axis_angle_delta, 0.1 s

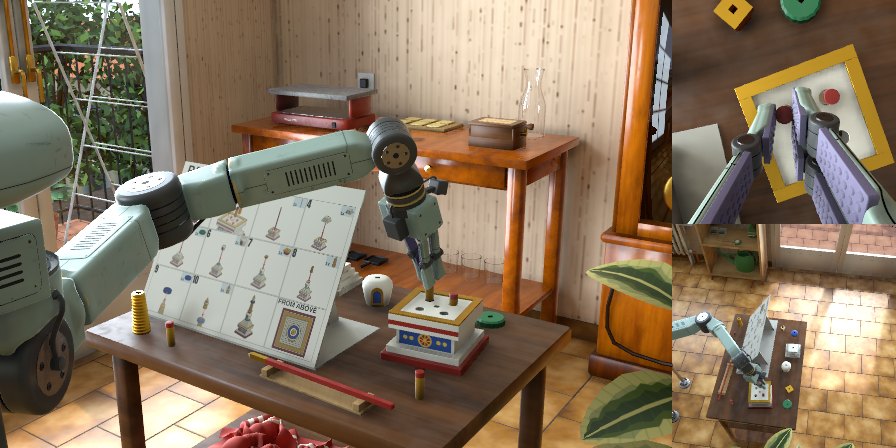R 907 -131 133, 37 -6 -93, -22 -97 -3, 12. Base. Camera -209 -756 606, 77 56 -29, 58 -81 -2

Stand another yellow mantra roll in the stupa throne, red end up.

position: 0.0 0.0 -1.0; gripper: 0.0
base: 0.0 0.0 0.0
